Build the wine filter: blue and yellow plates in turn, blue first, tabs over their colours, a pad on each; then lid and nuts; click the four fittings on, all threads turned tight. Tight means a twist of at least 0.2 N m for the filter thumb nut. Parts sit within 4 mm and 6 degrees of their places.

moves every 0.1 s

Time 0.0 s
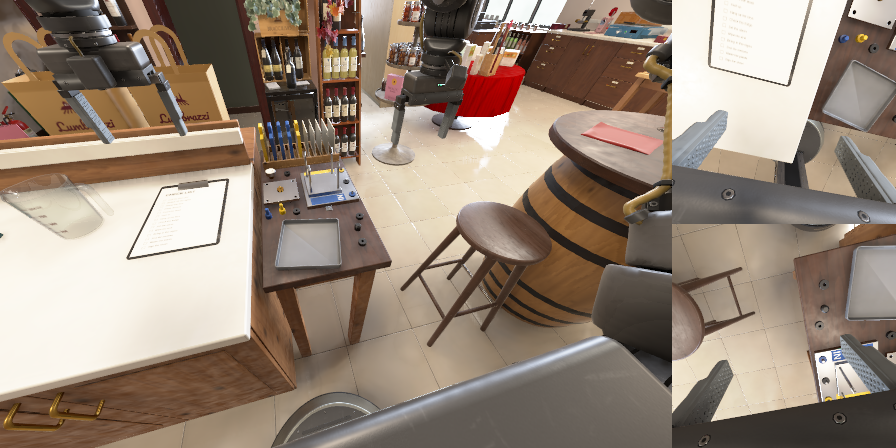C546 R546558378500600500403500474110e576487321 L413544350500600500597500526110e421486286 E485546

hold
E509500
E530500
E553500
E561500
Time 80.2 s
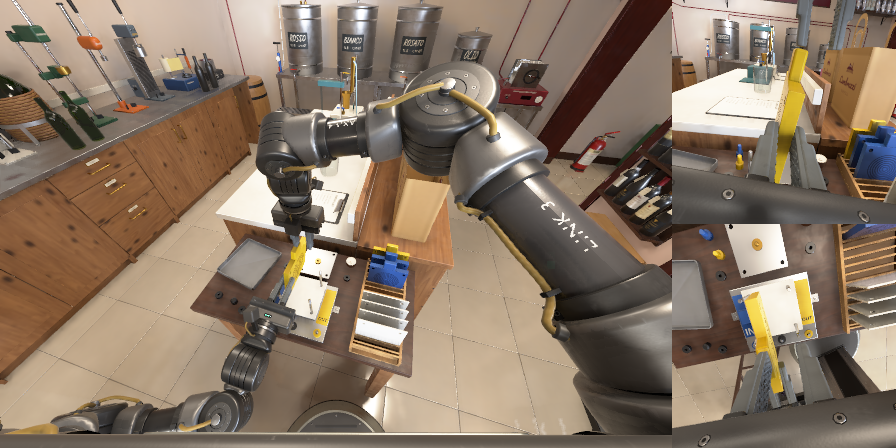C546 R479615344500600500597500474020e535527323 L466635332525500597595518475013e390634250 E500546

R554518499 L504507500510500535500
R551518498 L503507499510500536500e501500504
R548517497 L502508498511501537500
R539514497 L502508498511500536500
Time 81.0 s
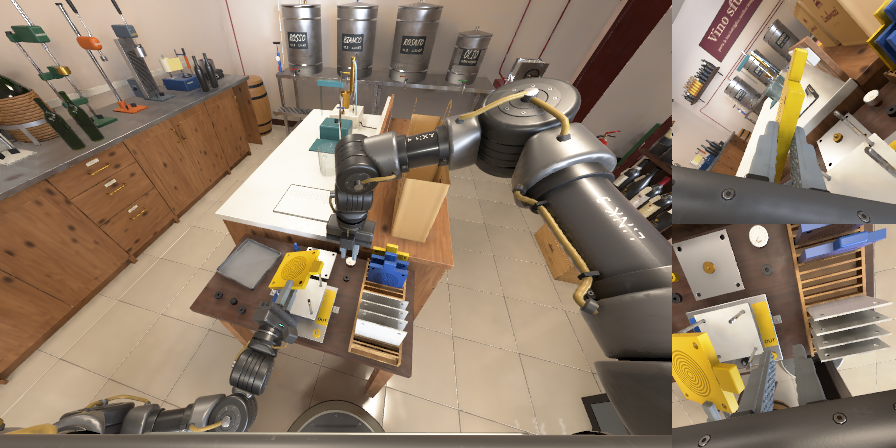C546 R507625343500600500597500474019e562532329 L468642331526500597540591489013e392635251 E500546

L503517499506500522500e505502503
L503519499505500518500e506503502
L503521499505500515500
L503522499504500513500
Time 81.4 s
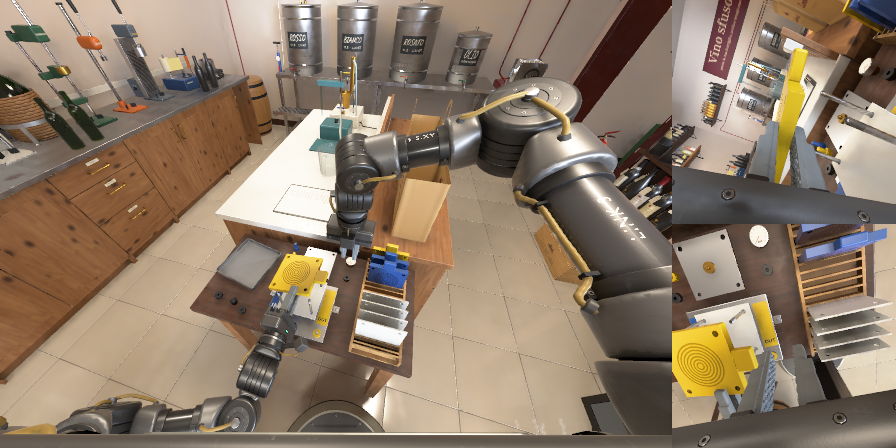C546 R507625343500600500597500474019e562532329 L470650331526500597515599496013e394636251 E500546

L503521499504500512500
L503517499503500509500
L502513499502500507500
L501507499
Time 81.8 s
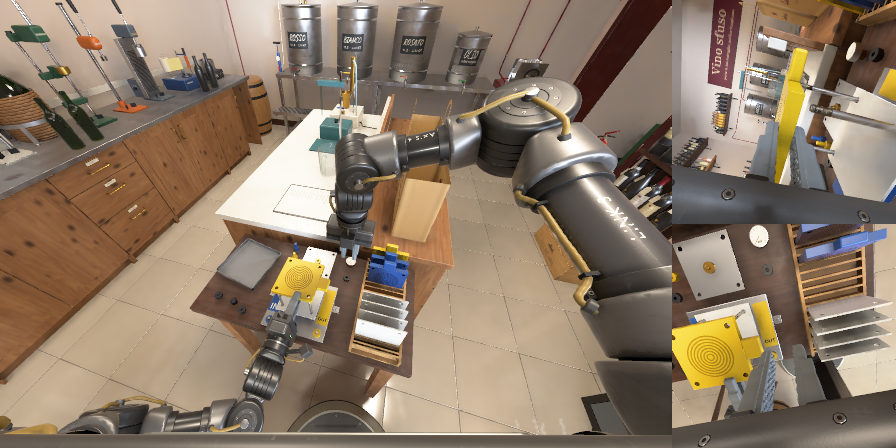C546 R507625343500600500597500474019e562532329 L471657331526500597501600500013e397637251 E500546

hold
hold
hold
R502501496500505500500 L500500500
R505504493500512500500
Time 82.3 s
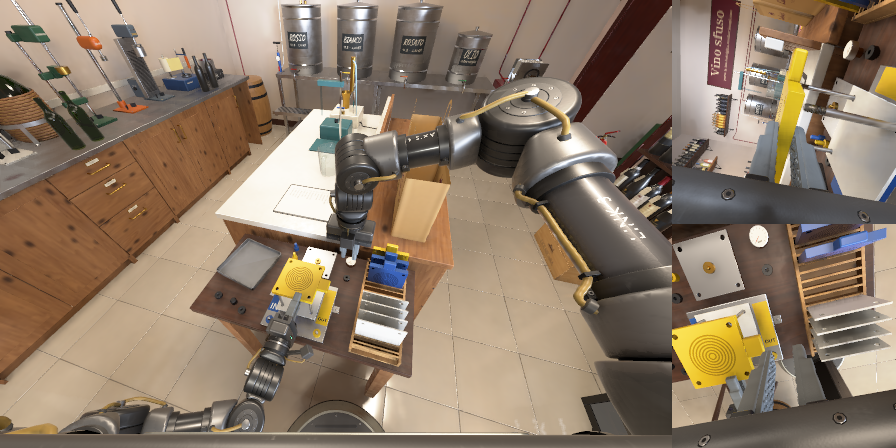C546 R508625343500600500596500472019e562532329 L471658331526500597500600500013e397637250 E500546

R510507486500522500500 L499499500
R514510481500532500500e517511502 L499499500
R517512477500538500500e517510501 L499500500501499500500
R517513476500541500500e515503500 L500502500
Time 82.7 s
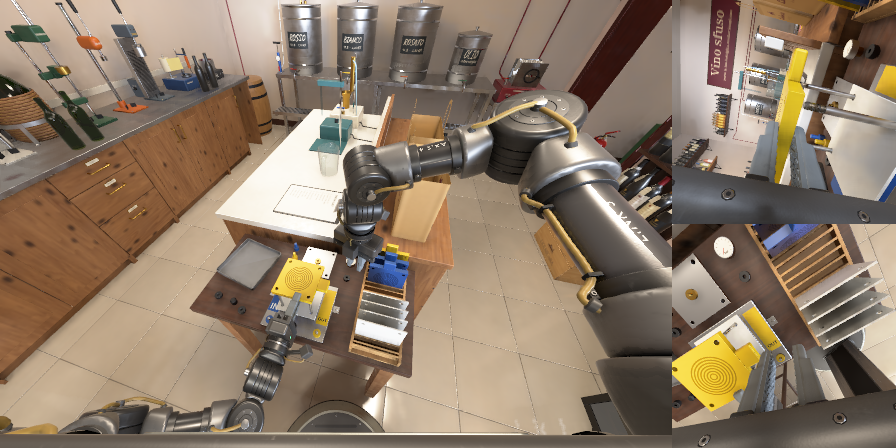C546 R512629336500600500579500438019e568535330 L470658331526500597500600500013e397637250 E500546

R517513474500542500500e515503500 L500504500
R517512474500543500500e514507500 L500505500
R517513474500542501500e516514500 L500506500500500501500
R517513475500542500500e517516501 L501507500499500502500
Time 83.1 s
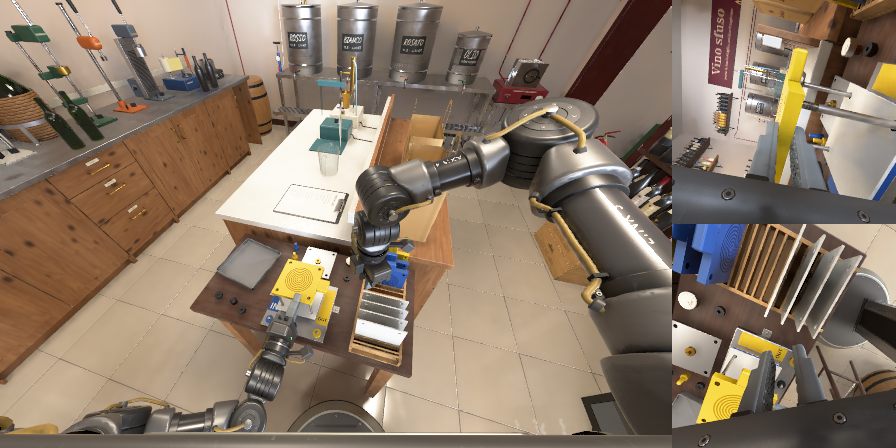C546 R519634326500600501533501406019e574538330 L470660331525500597500600500013e398638250 E500546

R518514475499541500500e514516500 L501507501499500503500
R517516476499539500500 L501507500499500503500
R516522477500530500500 L500507500
R514529479500520500500 L500507500
